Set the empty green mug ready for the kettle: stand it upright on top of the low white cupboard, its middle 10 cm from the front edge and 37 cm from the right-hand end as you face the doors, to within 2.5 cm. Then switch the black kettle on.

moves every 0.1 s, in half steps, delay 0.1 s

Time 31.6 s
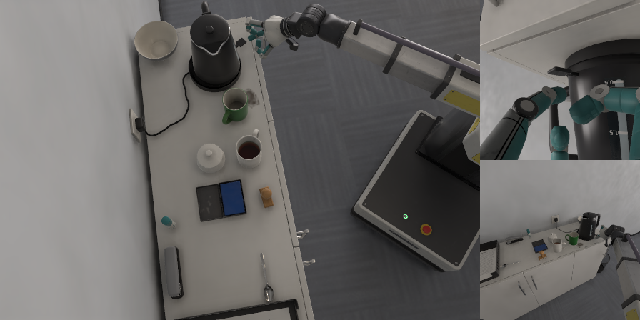C572 R489800453429567522442463428010t500500647i517510608m483510609e553759428

R482520507496500487500
R494520503496500487500
R499518501496500487500
R499512499497500489500
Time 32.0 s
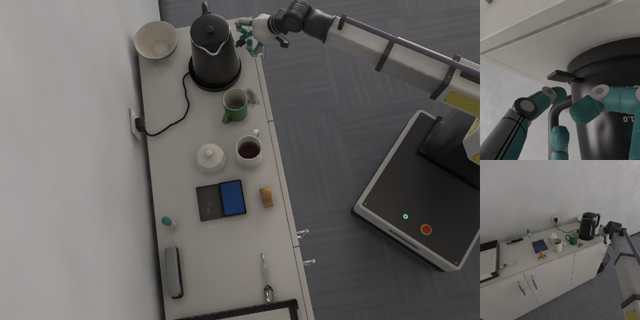C572 R485804454435573520439466429010t500500647i517510608m483510609e547759430

R500510500497500492500
R500510500498500493500
R499508501499500496500
R500508500499500496500
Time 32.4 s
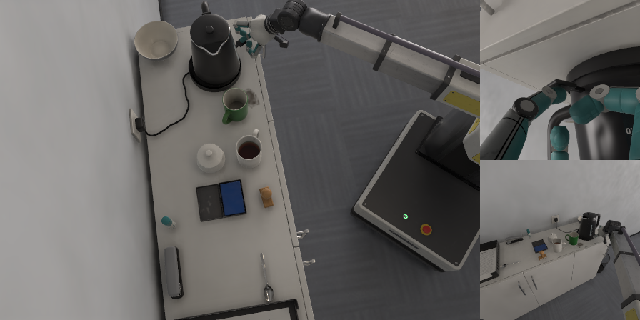C572 R485806454440577519437468429010t500500647i517510608m483510609e545758431

R500508500497500494500
R499508501498500493500
hold
R500502500500500497500
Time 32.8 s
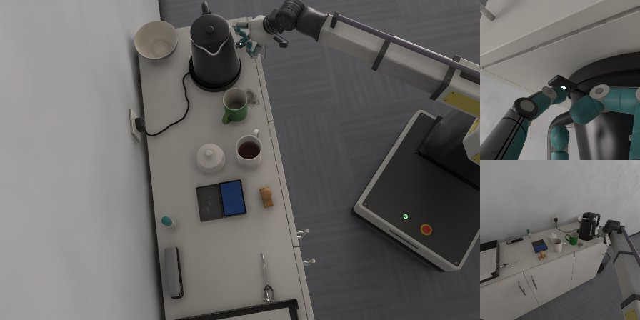C572 R485808454443580518436470429010t500500647i517510608m483510609e543759431

R501496499500500500500
R501490499502500507500
R504480499504500515500
R511470497506500523500
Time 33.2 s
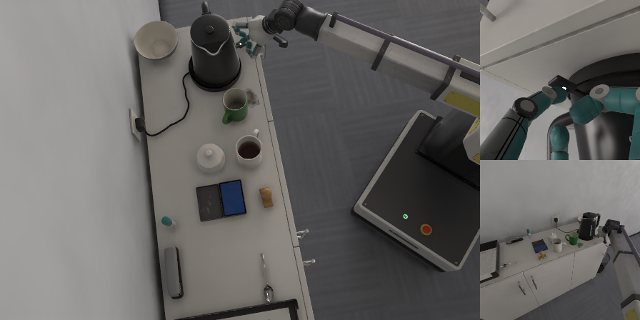C572 R485807454441578519437469429010t500500647i517510608m483510609e545758430

R524462493509500525500
R546460484509500525500
R572466475507500521500
R589480469
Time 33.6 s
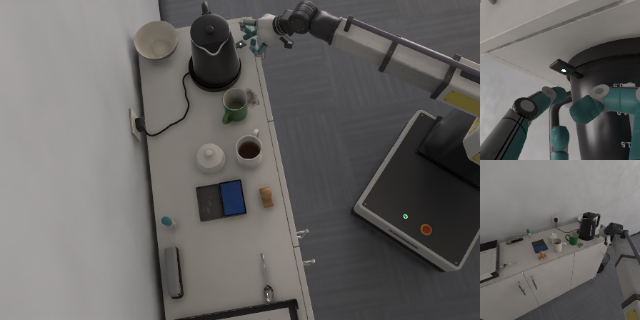C572 R491799452428566523442463427010t500500647i517510608m483510609e561758425

R593492470
R587498473
R573500476500500500500
R552500481
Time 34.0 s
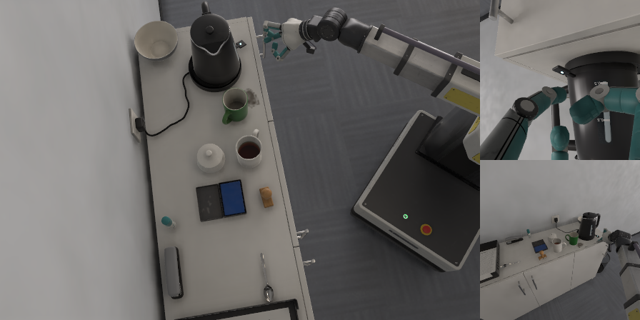C572 R509797447426564523444461427010t500500647i517510608m483510609e578758419

R530500490
R513500496
hold
hold
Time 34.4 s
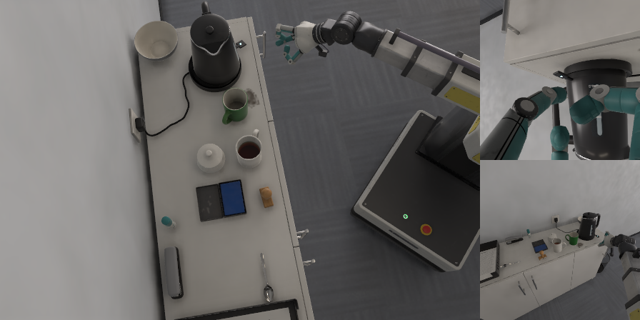C572 R515797445426563523444461427010t500500647i517510608m483510609e582758417

hold
Rt500497501i500500503m500500502
Rt500479506i507504519m493504518
Rt500450508i526515536m474515536
Rt500431501i546527534m454527534
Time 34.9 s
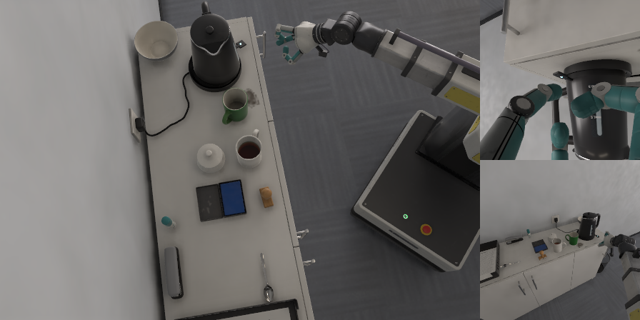C572 R515797445426563523444461427036t500478653i524514628m476514628e582758417

Rt500440493i543525519m457525519
hold
Ri514508498m486508498
Rm493504499
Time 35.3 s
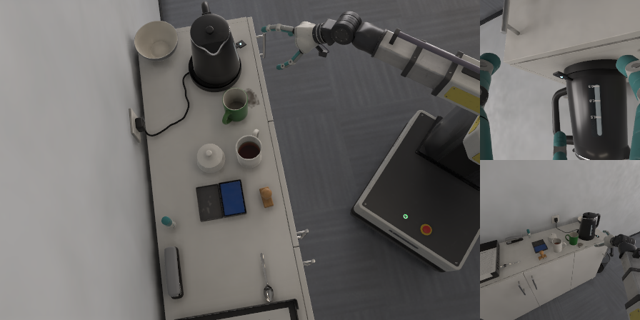C572 R515797445426563523444461427141t500419647i567539647m433539647e582758417

Ri504502499
hold
hold
hold
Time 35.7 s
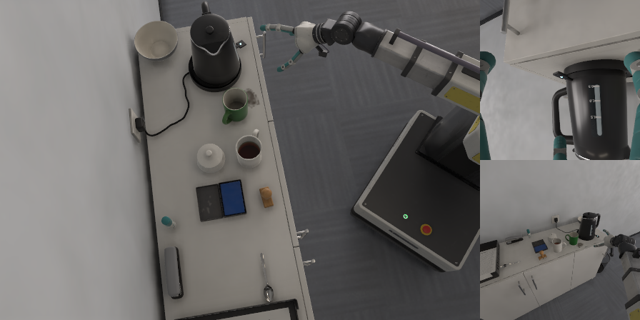C572 R515797445426563523444461427142t500418646i571541647m429541647e582758417

hold
hold
hold
hold
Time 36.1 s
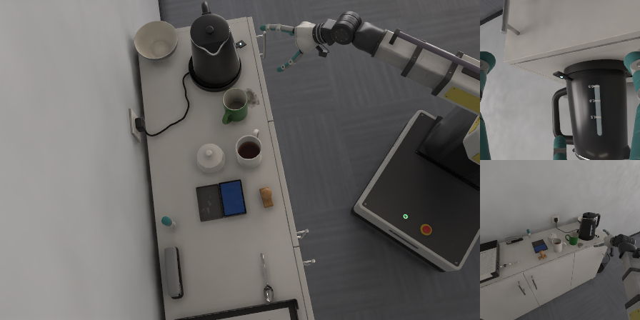C572 R515797445426563523444461427142t500418646i571541647m429541647e582758417

done
